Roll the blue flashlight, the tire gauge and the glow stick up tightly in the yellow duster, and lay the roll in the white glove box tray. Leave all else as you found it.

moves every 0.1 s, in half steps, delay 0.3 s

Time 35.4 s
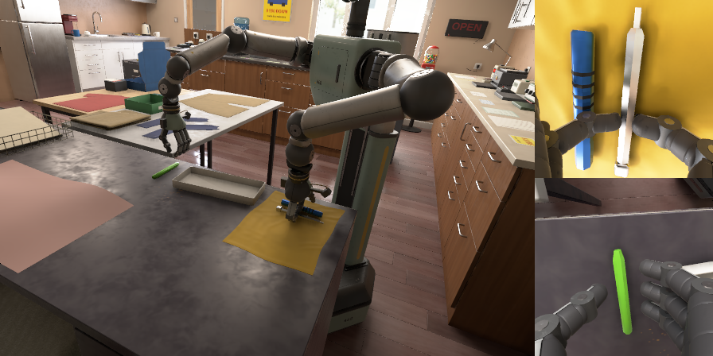C526 R420612523502600500591498459031t500475645i523524646m500524646r477524646e470514574 L533631451510597520458522412008t500516628i523412641m500490631r477418643e582525405

Lt500505500m500494500r500497499
Lt500508500i500491494m500490500r500489494
Lt500506501i500493495r500487492
Lt500503501i500488491r500488492
Lt500500501r500491493
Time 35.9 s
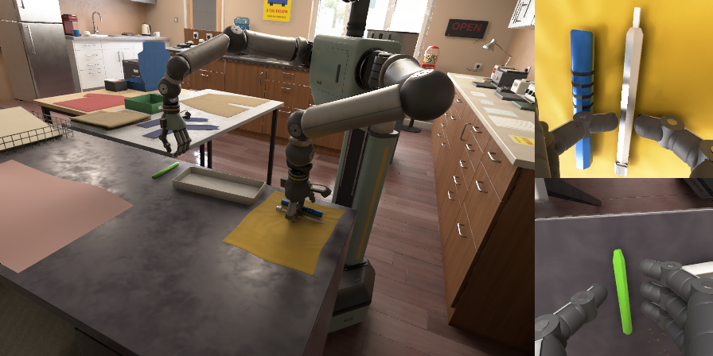C526 R420612523502600500591498459031t500475645i523524646m500524646r477524646e470514574 L533631451510598520458522412015t500519628i523412641m500486631r477416642e582525405

Lt500499500i500493494r500493494
Lr500496496
hold
Li500497497
hold
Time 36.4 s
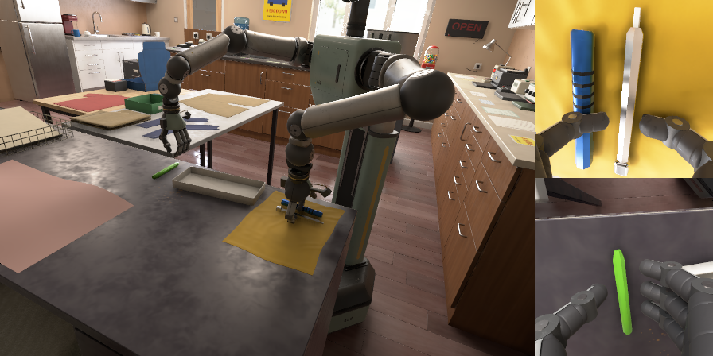C526 R420612523502600500591498459031t500475645i523524646m500524646r477524646e470514574 L533631451510598520458522412026t500523629i523400632m500479631r477402633e582525405

hold
Lt500500501i500497497
Lr500494494
L500500502
Lr500496496
Lr500496496
hold
Lr500496496
R500500500 L500496502t500501500
R494506491498498500500 L500480502
R486514478498496500500 L500462502
R483526470500496500500e526560425 L502444502498506500500r500496496
R483536468 L502432502496512503500
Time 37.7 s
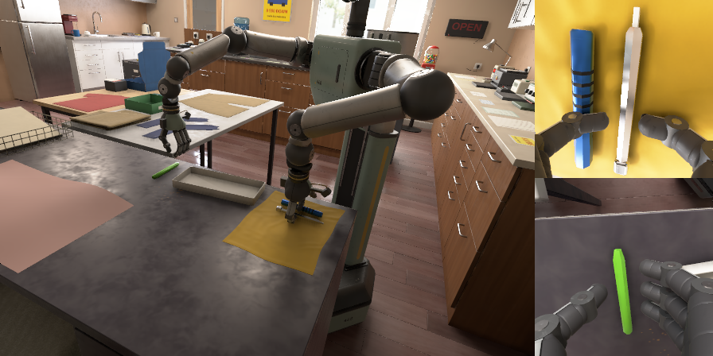C526 R420612523502600499591498460031t500475645i523524646m500524646r477524646e470514574 L533630451510598520458522412026t500522629i523400631m500479631r477402633e582525405

R488542476 L500432502493522505500
R494540487498498502500 L503436504491530508500r500494494
R500538498 L503444506489534508500e494466503
R503532504 L503448506489534508500e493462505
R503518504 L501452504489534508500r500496496e495462505
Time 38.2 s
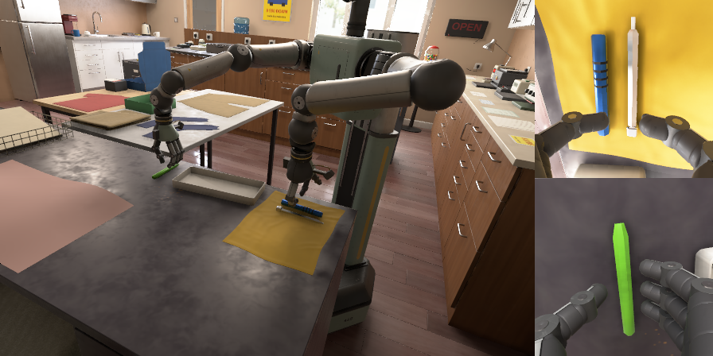C526 R415621515502600499592498462031t500475645i523524646m500524646r477524646e477528557 L533615450508598515447517417026t500523629i523400631m500479631r477402633e586519405

L502454502489534508500e497460507
L500460502491530506500e497466505
L500468502493524505500e499478504
L500482502494514503500
Lr500496496
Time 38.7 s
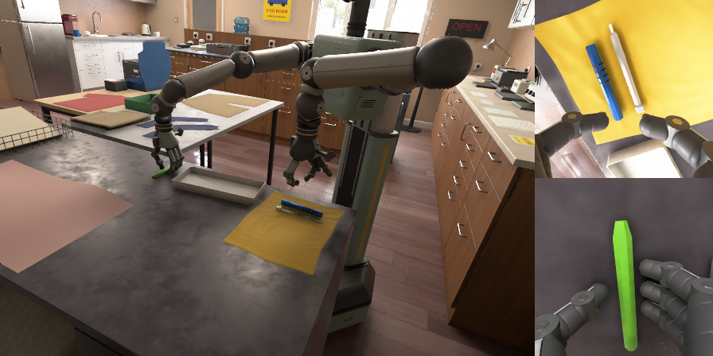C526 R415626515501600499593499462031t500475645i523524646m500524646r477524646e479535555 L533601451503600504422505437026t500523629i523400631m500479631r477401633e586509406

R505502503 L500498502
Rt500498500
Rt500500501i500499500m500499500r500499500
Rt500504500i500495500m500495500r500495500 Lr500496496
hold
Rt500504500i500495500m500495500r500495500
R507500503t500505500i500495500m500495500r500495500
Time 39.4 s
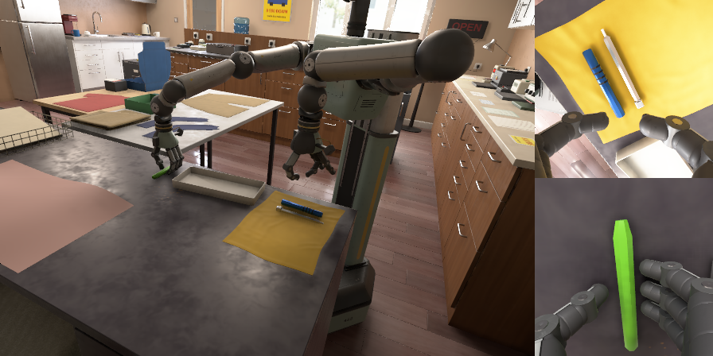C526 R415626515501600499592499462031t500475644i523524646m500524646r477524646e479535555 L533598451502600501417502444026t500523629i523400631m500479631r477402633e586506407

Ri500495500m500495500r500495500 Lr500496496
Rt500505500i500495500m500495500r500495500
Rt500505500i500495500m500495500r500495500
Rt500505500i500495500m500495500r500495500
Rt500505500i500495500m500495500r500495500 Lr500496496
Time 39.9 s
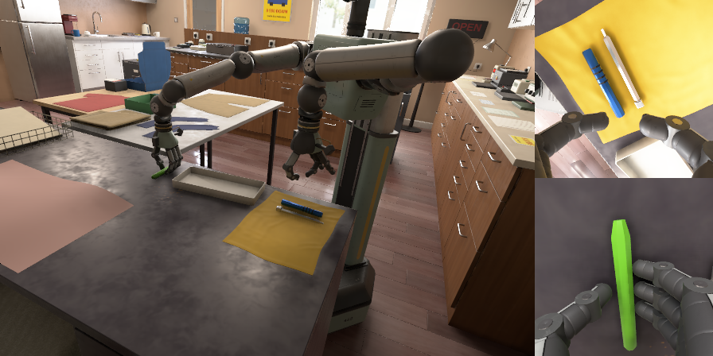C526 R414626515501600499593499462019t500479645i523517646m500517647r477517647e479535554 L533598451502600501417502444026t500523629i523400631m500479631r477402633e586506407

Rt500501500i500499500m500499500r500499500
Rt500505498i500499499m500499499r500499499
R507502505t500508496i500497498m500497498r500497498
Rt500510496i500496498m500496498r500496498 Lr500496496
hold
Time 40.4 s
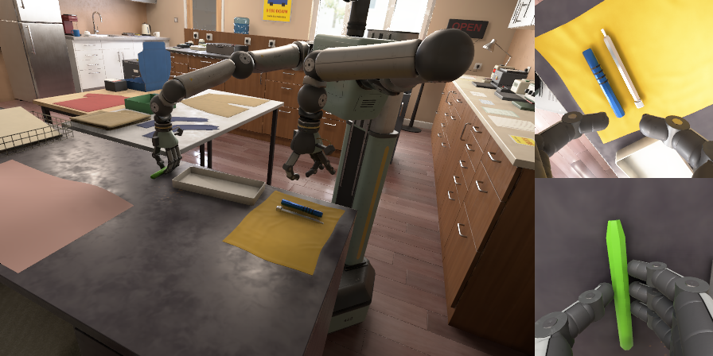C526 R414626515501600499593499462013t500482646i523512647m500512647r477512647e479535554 L533598451502600501417502444026t500523629i523400631m500479631r477403634e586506407

Rm500495498r500495498
hold
Ri500495498 Lr500496497
hold
R507496505
R507482505 Lr500496496
R505462503
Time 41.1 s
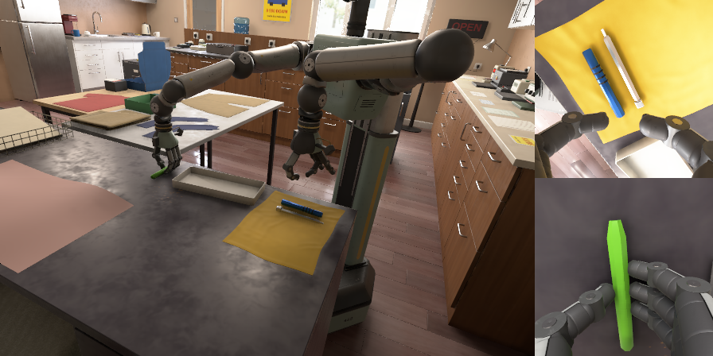C526 R414626515501600499593499462011t500483644i523512646m500512646r477512646e479535555 L533598451502600501417502444026t500523629i523400631m500479631r477402633e586506407

R503440506 Lr500496497
R505428505 Lr500497498
R503436506 Lr500496497
R505456505 Lr500499499
R505478505
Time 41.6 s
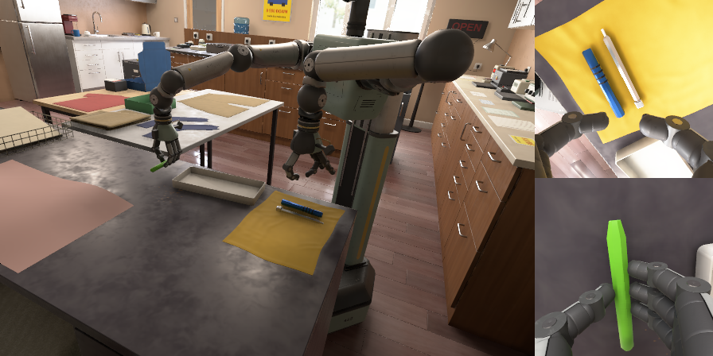C526 R415617515501600499593498462011t500483644i523512646m500512646r477512646e477529556 L533598451502600501417502444026t500523629i523400631m500479631r477399631e586506407

hold
R505498503
hold
hold
hold
R505498505
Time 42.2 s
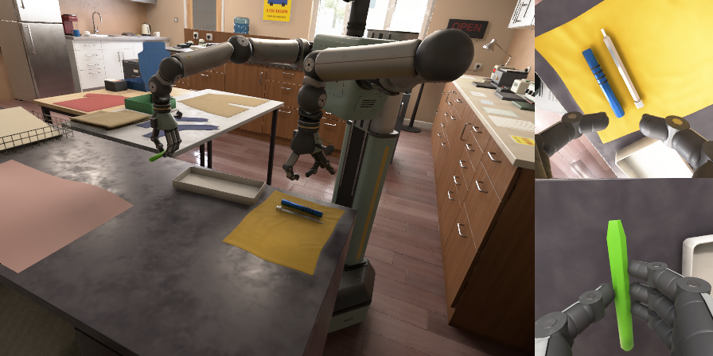C526 R415609515502600499593498462011t500483644i523512646m500512646r477512646e476521558 L533598451502600501417502444026t500523629i523400631m500479631r477398629e586506407

hold
R505498505
hold
hold
hold
B500500506
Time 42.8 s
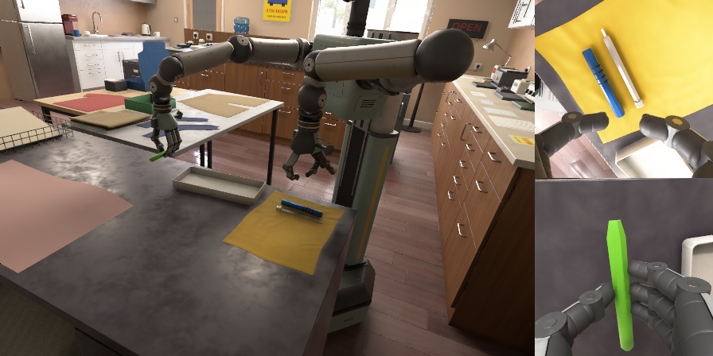C526 R415609515501600499593498462011t500483644i523512646m500512646r477512646e476521558 L533598451502600501417502444026t500523629i523400631m500479631r477398629e586506407

B500499517
B501498529
B501497540
B501496549
B501495558
B501495566
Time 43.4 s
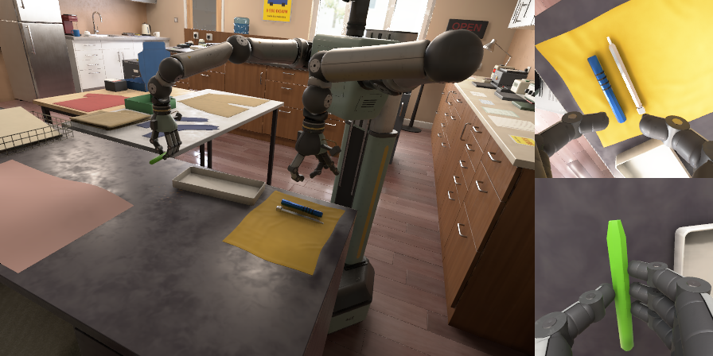C526 R417609507502600499594498467011t500483644i523512646m500512646r477512646e476521554 L538598449502600501420502440026t500523629i523400631m500479631r477398629e593506407

B501495571
B501495577
B501495578
B501495577
B502494576
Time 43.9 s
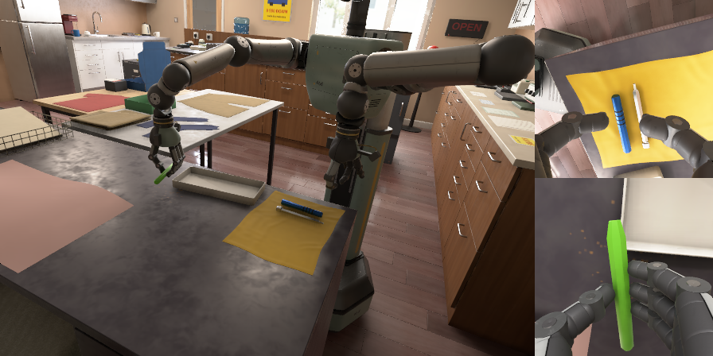C526 R430609471502600499599498489011t500483644i523512646m500512646r477512646e477521530 L561598441501600501435502424026t500523629i523400631m500479631r477398629e624506413

B502494572
B501495566
B501496558
B501497550
B501497539
